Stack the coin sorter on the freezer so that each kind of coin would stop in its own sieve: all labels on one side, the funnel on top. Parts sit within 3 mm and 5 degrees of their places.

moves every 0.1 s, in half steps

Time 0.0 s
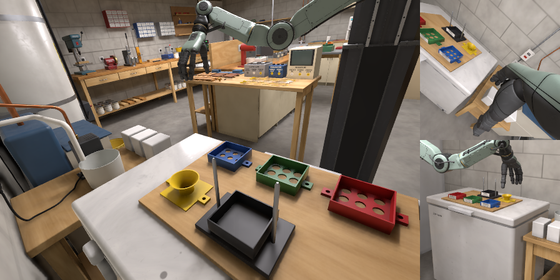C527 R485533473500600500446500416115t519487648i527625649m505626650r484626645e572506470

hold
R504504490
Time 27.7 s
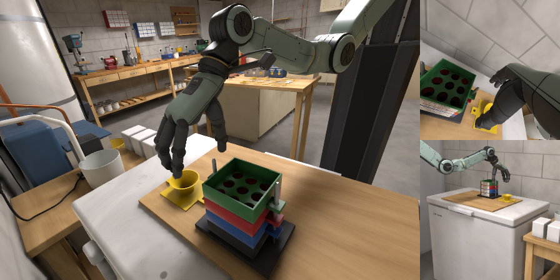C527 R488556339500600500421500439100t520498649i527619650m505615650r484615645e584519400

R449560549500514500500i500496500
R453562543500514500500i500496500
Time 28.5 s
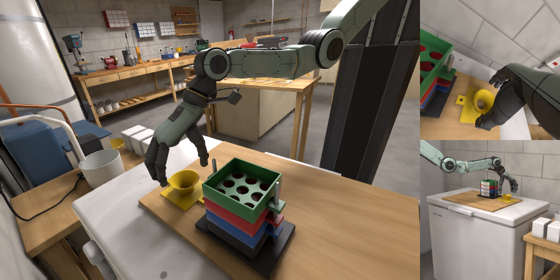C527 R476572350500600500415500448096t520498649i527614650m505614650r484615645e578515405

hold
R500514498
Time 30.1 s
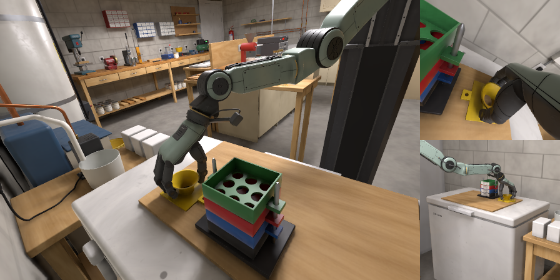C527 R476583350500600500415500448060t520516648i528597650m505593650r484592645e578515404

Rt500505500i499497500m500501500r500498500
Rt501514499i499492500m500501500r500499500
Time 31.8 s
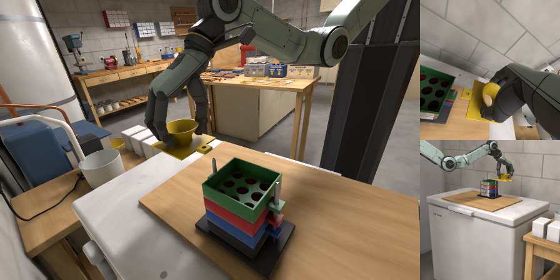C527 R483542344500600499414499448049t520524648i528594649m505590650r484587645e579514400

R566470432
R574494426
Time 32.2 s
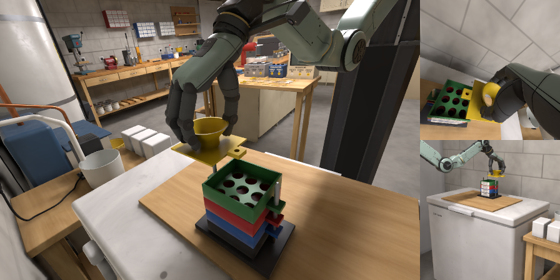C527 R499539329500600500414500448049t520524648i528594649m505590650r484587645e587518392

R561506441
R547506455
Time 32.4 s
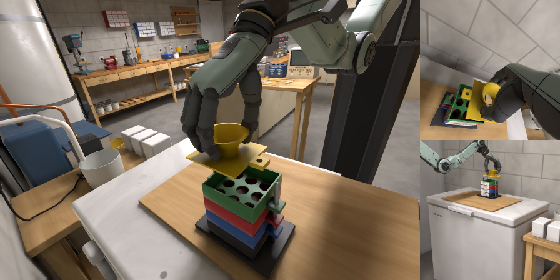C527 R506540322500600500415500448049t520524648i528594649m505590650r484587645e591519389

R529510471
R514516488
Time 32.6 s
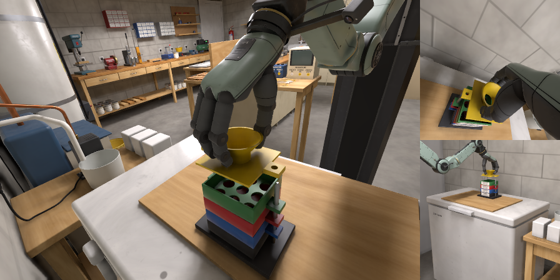C527 R509540319500600500415500448049t520524648i528594649m505590650r484587645e593520388

R504514496
R500508500
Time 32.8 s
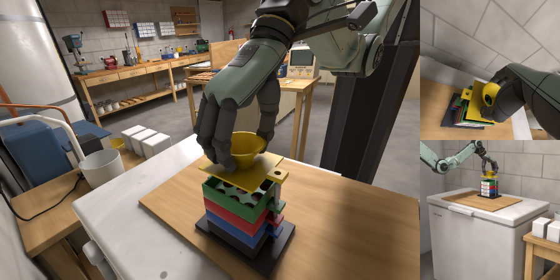C527 R510542318500600500415500448049t520524648i528594649m505590650r484587645e593520388

R500504500
hold
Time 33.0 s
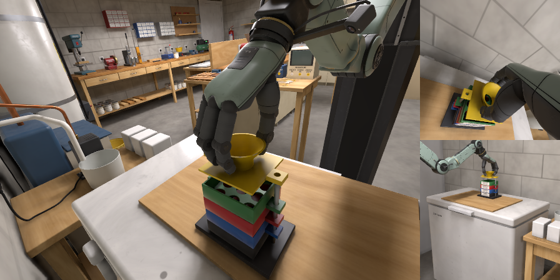C527 R510543318500600500415500448049t520524648i528594649m505590650r484587645e594521388

hold
hold
R502504502
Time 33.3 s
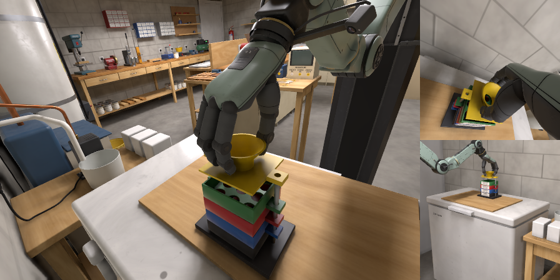C527 R510543318500600500415500448049t520524648i528594649m505590650r484587645e594521388

R504510502
R504514502500500502500
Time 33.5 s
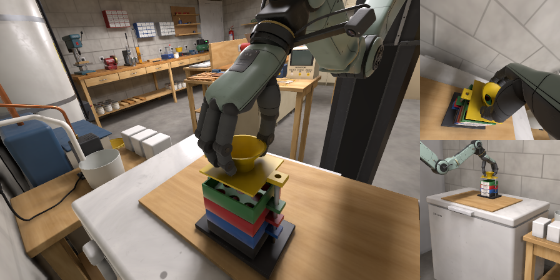C527 R510544318500600500415500448049t520524648i528594649m505590650r484587645e594521388

R502516500t500516498
R500520500
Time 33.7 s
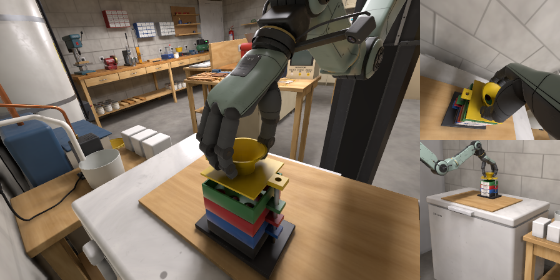C527 R510546318499600500415499448049t520524648i528594649m505590650r484587645e595522389

R500522500
R500520500
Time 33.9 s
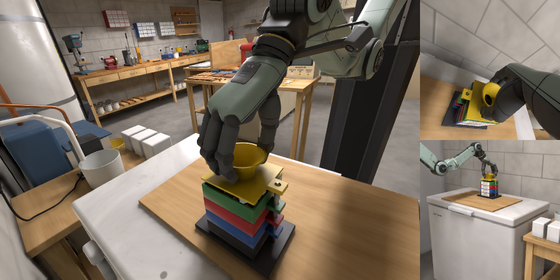C527 R510548318499600500415500448050t519523648i528594649m505590650r484587645e595523389

R500514500
hold
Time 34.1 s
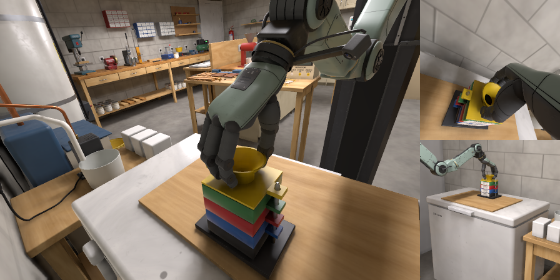C527 R510550318499600500415499448050t519523648i528594649m505590650r484587645e596524389

R502502500
hold
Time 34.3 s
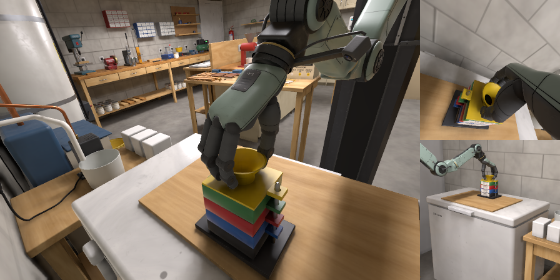C527 R510550318499600500415499448051t519522648i528594649m505590649r484587645e596524390

hold
R500500500t501513498i499490499m500496498
Rt500504500i500497500m500499500
Rt500499500i500501500m500501500
Rr500501500
Rm500501500r500502500
Rt501500500i499500500m500501500
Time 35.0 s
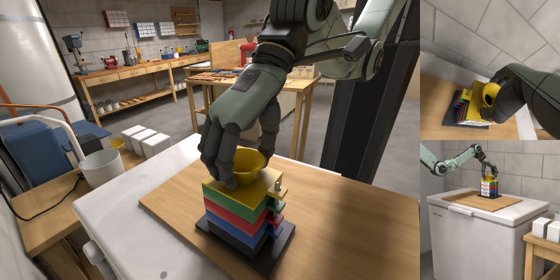C527 R510550318499600500415499448054t519521648i528596649m505592650r484588645e596524389

Rt500498500i500502500m500503500r500504500
Rt500493500i500507500m500508500r500509500
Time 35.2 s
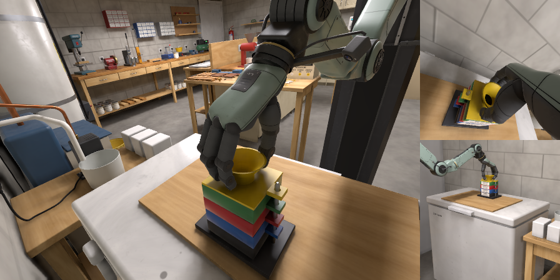C527 R510550318499600500415499448057t519519648i528598649m505594650r484591645e596524389

Rt500487500i500511500m500511500r500514500
Rt501487500i500512500m500512500r500515500
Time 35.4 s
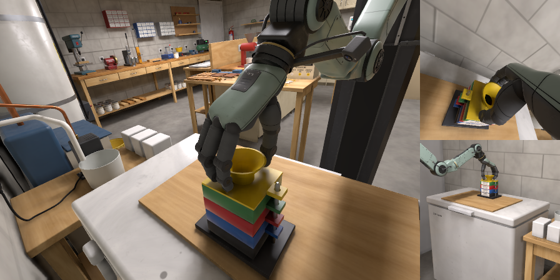C527 R510550318499600500415499448074t519511648i528605650m505602650r484601645e596524389

Ri499506500
Ri499501500r500505500
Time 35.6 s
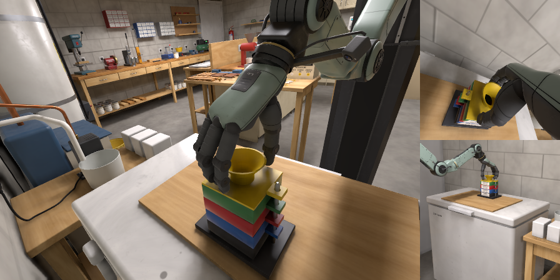C527 R510550318499600500415499448084t520505648i527609649m505607650r484608645e596524390

Ri500498500
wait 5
R500496500
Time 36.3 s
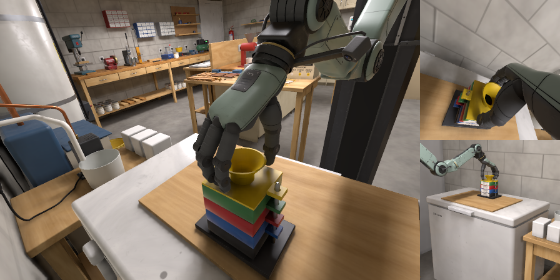C527 R510550318499600500415499448083t520505648i528608649m505607650r484608645e596524390

R500484500t500497501i500503501m500504500r500503500
R500466500t500493501i500507501m500507500r500507500
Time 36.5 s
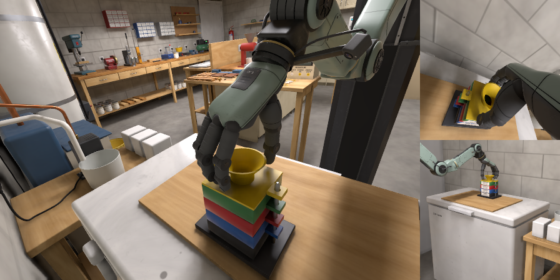C527 R510549318499600500415499448085t520504648i528609650m505608650r484609646e596523389

R502444502t500490500i500509500m500510500r500509500
R506430506r500507500
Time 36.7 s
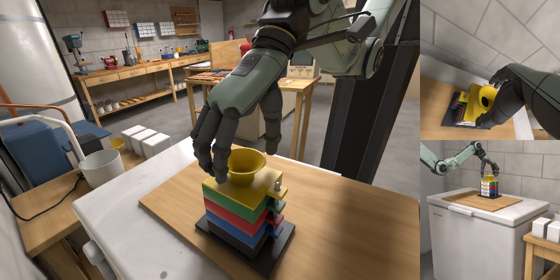C527 R511543318499600500415499448098t520498649i528615650m505614650r484615646e594522388

R519436522
R533450537
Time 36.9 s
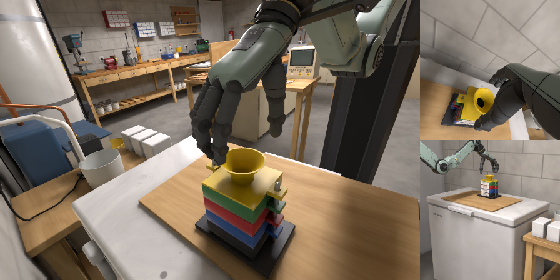C527 R512536320499600500415499448104t520495648i528617650m505618650r484618646e594521388

R545468553
R553482561
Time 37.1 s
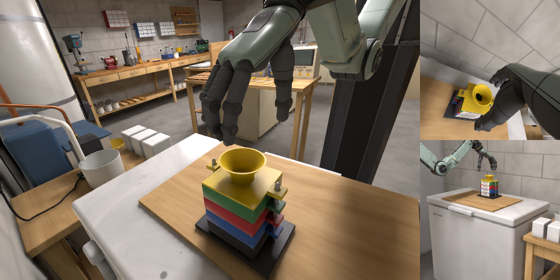C527 R516532324499600499415498448104t520494648i528618650m505618650r484618646e596524390

R549492557
R539494545
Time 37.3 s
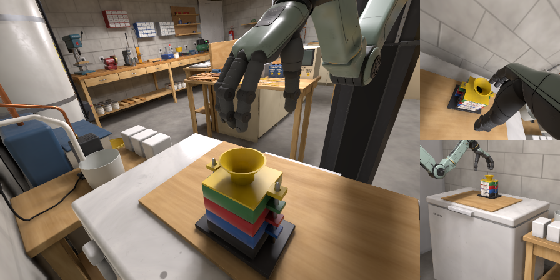C527 R523531332498600499415498448104t520494648i528618650m505618650r484618646e599528394

R527496531
R516500518
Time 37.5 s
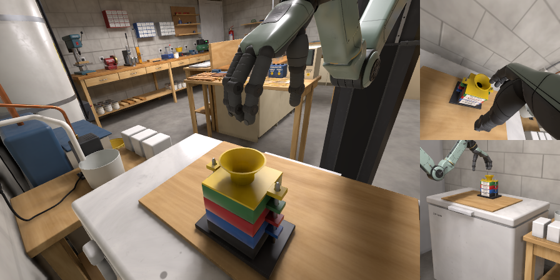C527 R526530336499600499415498448104t520494648i528618650m505618650r484618646e600530396

R508500508
hold
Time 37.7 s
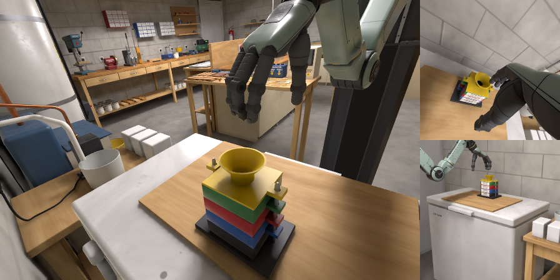C527 R527530337499600499415499448104t520494648i528618650m505618650r484618646e601531396

hold
hold
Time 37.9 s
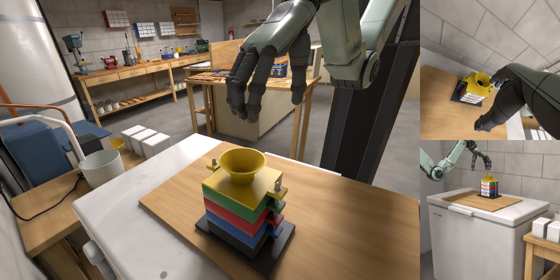C527 R527530337499600500415499448104t520494648i528618650m505618650r484618646e600531396

hold
hold
